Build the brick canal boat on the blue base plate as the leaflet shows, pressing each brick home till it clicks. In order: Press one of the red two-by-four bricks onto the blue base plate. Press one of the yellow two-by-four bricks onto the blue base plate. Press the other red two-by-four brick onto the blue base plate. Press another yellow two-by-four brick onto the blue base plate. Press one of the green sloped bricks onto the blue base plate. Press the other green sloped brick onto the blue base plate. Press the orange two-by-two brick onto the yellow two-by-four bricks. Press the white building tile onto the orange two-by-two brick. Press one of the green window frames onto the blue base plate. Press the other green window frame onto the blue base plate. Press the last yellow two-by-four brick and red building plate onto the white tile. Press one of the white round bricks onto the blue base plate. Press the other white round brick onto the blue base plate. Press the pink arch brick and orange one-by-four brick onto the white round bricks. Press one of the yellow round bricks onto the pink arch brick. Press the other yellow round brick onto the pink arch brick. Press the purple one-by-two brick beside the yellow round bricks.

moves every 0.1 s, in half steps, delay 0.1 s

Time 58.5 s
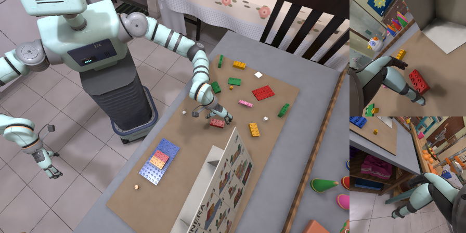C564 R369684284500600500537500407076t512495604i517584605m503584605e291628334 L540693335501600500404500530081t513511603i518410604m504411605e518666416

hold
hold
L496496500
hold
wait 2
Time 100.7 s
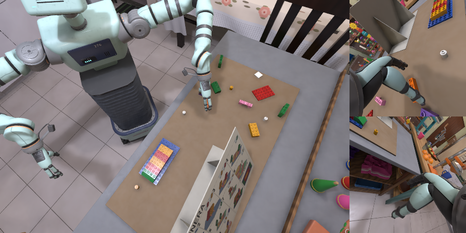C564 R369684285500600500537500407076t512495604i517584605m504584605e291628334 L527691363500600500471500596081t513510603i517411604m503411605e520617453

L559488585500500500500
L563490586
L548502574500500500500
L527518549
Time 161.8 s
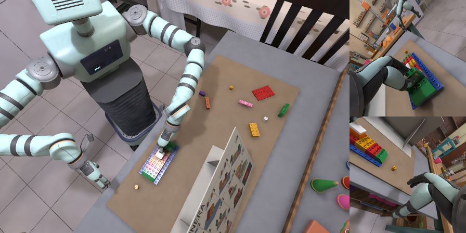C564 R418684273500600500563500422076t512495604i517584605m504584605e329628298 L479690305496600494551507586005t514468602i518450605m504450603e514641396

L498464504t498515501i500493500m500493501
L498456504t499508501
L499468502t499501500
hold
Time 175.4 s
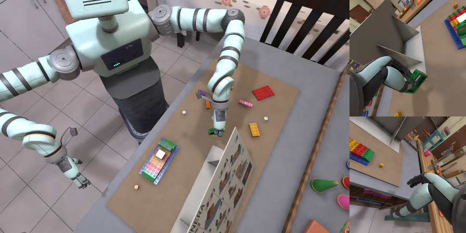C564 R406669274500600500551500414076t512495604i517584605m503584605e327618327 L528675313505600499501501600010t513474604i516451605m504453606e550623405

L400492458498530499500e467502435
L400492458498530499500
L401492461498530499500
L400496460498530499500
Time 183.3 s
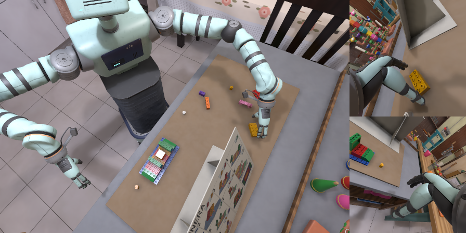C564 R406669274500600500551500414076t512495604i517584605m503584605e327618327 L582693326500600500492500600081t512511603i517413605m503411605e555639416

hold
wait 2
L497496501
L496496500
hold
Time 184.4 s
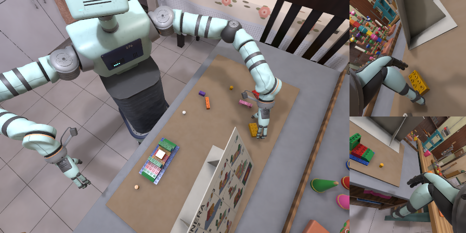C564 R406669274500600500551500414076t512495604i517584605m503584605e327618327 L581695325500600500492500600080t513508604i517417606m503413605e554640416

L499524502t500493500i501499499m500505500
L499514502i501497498m500505500
Lt500495500m500505500
Lt500494500i500492498m500505500
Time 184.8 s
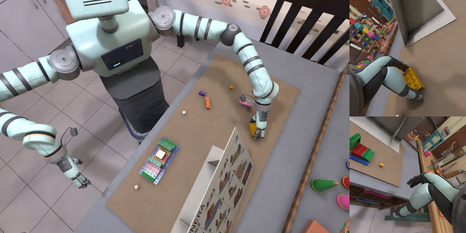C564 R406669274500600500551500414076t512495604i517584605m503584605e327618327 L582700325500600500492500600067t513500604i518421607m503419605e554642415

Lt500494500m500505500
Lt500494500m500505500
Lt500492500i500502500m500503500
Lt501474497i499516503m500509499
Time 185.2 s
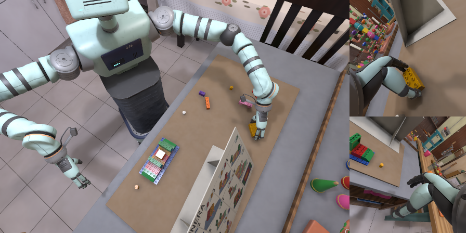C564 R406669274500600500551500414076t512495604i517584605m503584605e327618327 L582700325500600500492500600065t513496604i518414605m503423605e554642415

Lt503459490i499528502m500515498
L497492501t503457487i499528501m501520497
L499486502t503456485i500528499m501523496
L498480504i500529498m501524496
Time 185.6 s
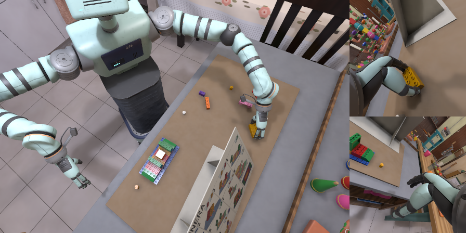C564 R406669274500600500551500414076t512495604i517584605m503584605e327618327 L582699325500600500492500600057t513491605i517421607m503422605e554642415

L497472503
L497464501t503455484e500480496
L499462502
L499472502
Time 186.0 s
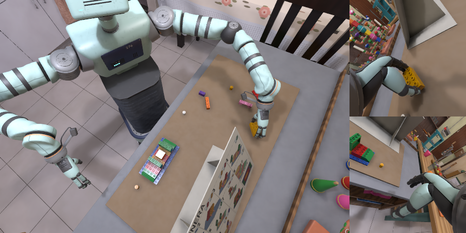C564 R406669274500600500551500414076t512495604i517584605m503584605e327618327 L581693325500600500492500600057t513492605i518423607m503423605e555638416

hold
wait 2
Lt504455484i499527498
Lt503455484
Lt502455483
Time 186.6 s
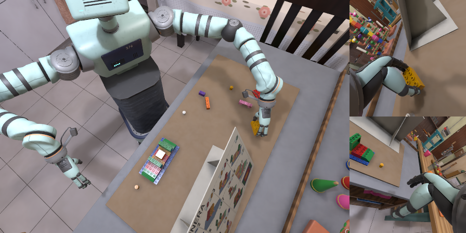C564 R406669274500600500551500414076t512495604i517584605m503584605e327618327 L581691325500600500492500600057t513492605i518423607m503423605e555637416

Lt501454483
Lt501454483
hold
hold
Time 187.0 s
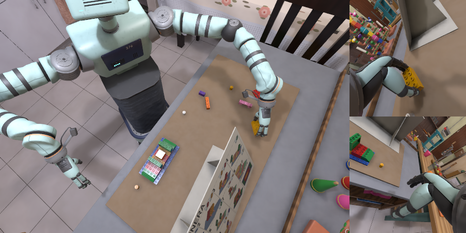C564 R406669274500600500551500414076t512495604i517584605m503584605e327618327 L581691325500600500492500600057t509492604i518423607m503422605e555637416

hold
hold
L501492507500492500500
L504486515500482500500
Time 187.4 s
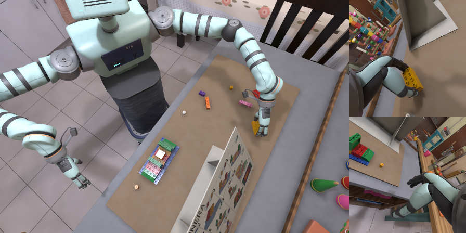C564 R406669274500600500551500414076t512495604i517584605m503584605e327618327 L582691325500600500489500599057t508492604i518423607m504422605e555637417

L508482526500472500500
L512482533500466500500
L513482536500466500500
L514486537500466500500
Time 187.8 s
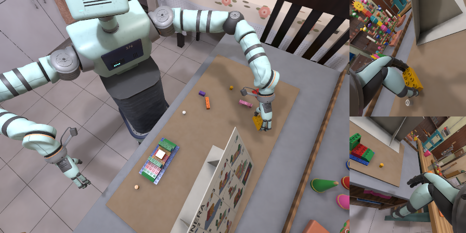C564 R406669274500600500551500414076t512495604i517584605m503584605e327618327 L584687332500600500466500594057t508492604i518423607m504422605e556631424

L514488537500464500500
L514490539500464500500
L515490540500464500500
L515490540500464500500
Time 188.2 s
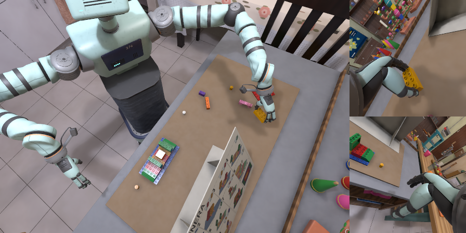C564 R406669274500600500551500414076t512495604i517584605m504584605e327618327 L588686340500600500442500582057t508492604i518423607m504422605e556627430

L514492537500464500500
L514492537500464500500
L514492537500464500500
L513494536500464500500
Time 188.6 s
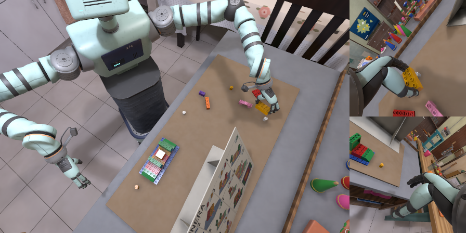C564 R406669274500600500551500414076t512495604i517584605m503584605e327618327 L592685348500600500422500563057t508492604i518423607m504422605e556625434

L514494537502464501500e498490504
L514494537502464501500e498488499
L514496537500464500500
L514498539500464500500
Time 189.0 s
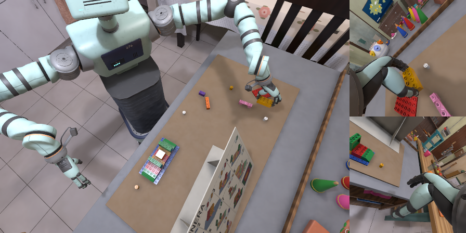C564 R406669274500600500551500414076t512495604i517584605m504584605e327618327 L595684355500600500408500539057t508492604i518423607m504422605e556622436

L514496539500464500500
L514496537500466500500
L514498537500466500500
L514500537500464500500
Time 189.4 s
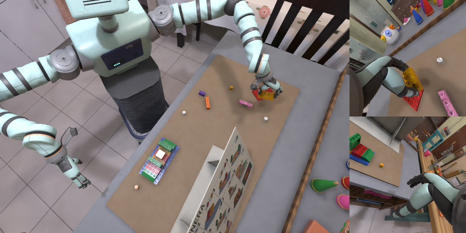C564 R406669274500600500551500414076t512495604i517584605m503584605e327618327 L599684363500600500401500513057t508492604i518423607m504422605e556622438

L514500537500464500500
L514502537502464501500
L514506537502464501500
L513510536501464498500
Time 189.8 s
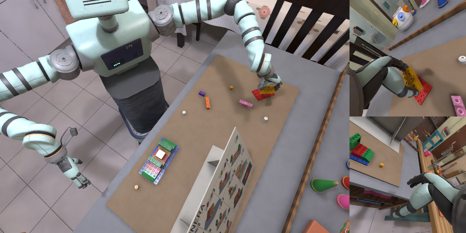C564 R406669274500600500551500414076t512495604i517584605m504584605e327618327 L602686371500600500401499485057t508492604i518423607m504422605e556622438

L510516531501466498500
L509524524500468500500
L504530515500476500500
L499530506500486500500
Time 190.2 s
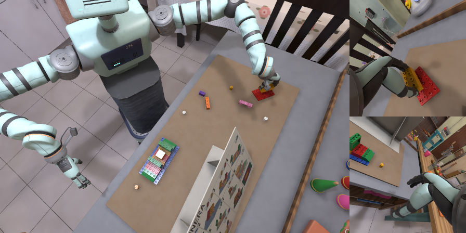C564 R406669274500600500551500414076t512495604i517584605m504584605e327618327 L604691376500600500407500462057t508492604i518423607m504422605e556624435

L499518502
hold
hold
hold
L499500497501498498500
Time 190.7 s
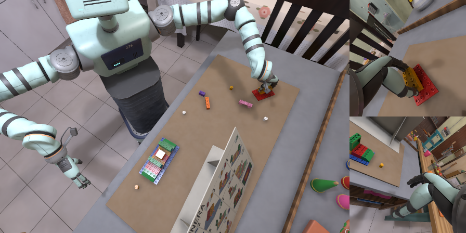C564 R406669274500600500551500414076t512495604i517584605m503584605e327618327 L604694377500600500408500460057t508492604i518423607m504422605e556625434

L501504494
L500506496
L498506499
L499506502
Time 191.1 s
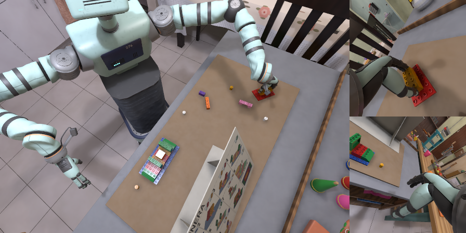C564 R406669274500600500551500414076t512495604i517584605m503584605e327618327 L605696375501600500409501459057t508492604i518423607m504422605e557626433

L499506502
hold
hold
L499504502
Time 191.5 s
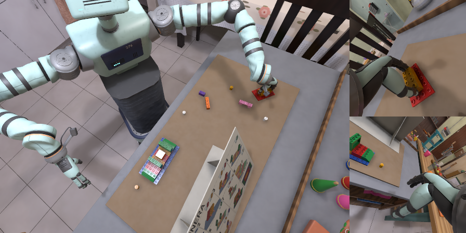C564 R406669274500600500551500414076t512495604i517584605m503584605e327618327 L605697375501600500409501459057t508492604i518423607m504422605e557627432

L499510502
L499514502
L501520503
L501524503
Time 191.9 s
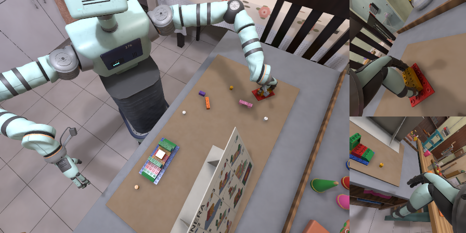C564 R406669274500600500551500414076t512495604i517584605m503584605e327618326 L605697375502600500409502459057t508492604i518423607m504422605e557628432

L501528503
L501526503
hold
hold
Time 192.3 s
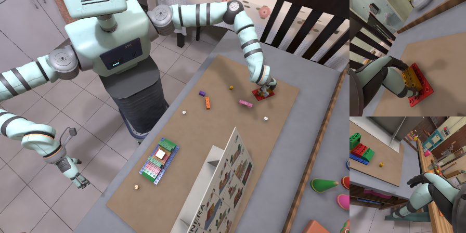C564 R406669274500600500551500414076t512495604i517584605m503584605e328618326 L604698375502600500409502459057t507492604i518423607m503422605e557628431

L499510502
L497498501500500500500
L497486501e497484501
L497474503e498482499
L497458503e498486504
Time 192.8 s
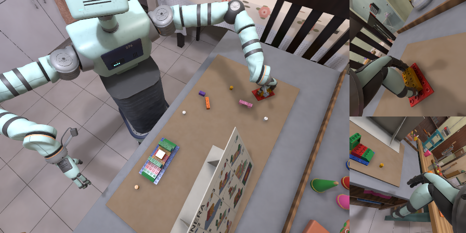C564 R407669273500600500551500414076t512495604i517584605m503584605e327618326 L605697375502600500409502459057t507492604i518423607m504422605e556626432

L497452503
L498466504
L499488502
hold
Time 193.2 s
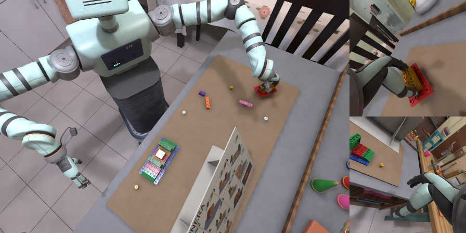C564 R406669274500600500551500414076t512495604i517584605m503584605e327618327 L604689376502600500409502459057t507492604i518423607m504422605e556623434

hold
hold
hold
L486490496500510500500
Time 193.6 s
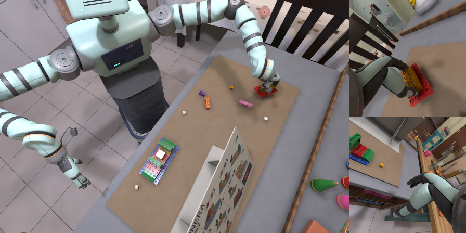C564 R406669274500600500551500414076t512495604i517584605m503584605e327618327 L604690375502600500409502459057t507492604i518423607m504422605e556623434

L473484486500520500500
L452480475500528500500
L435478463500536500500
L427478457500538500500
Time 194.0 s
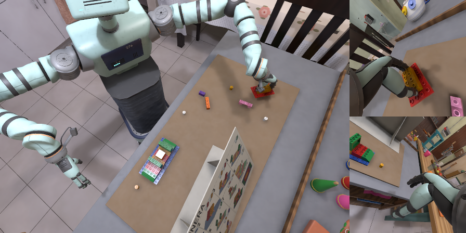C564 R406669274500600500551500414076t512495604i517584605m503584605e327618327 L595686370502600500402502479057t507492604i518423607m504422605e556621436

L425478456500538500500
L424480458499538502500
L424482458499538502500
L425484456499538502500
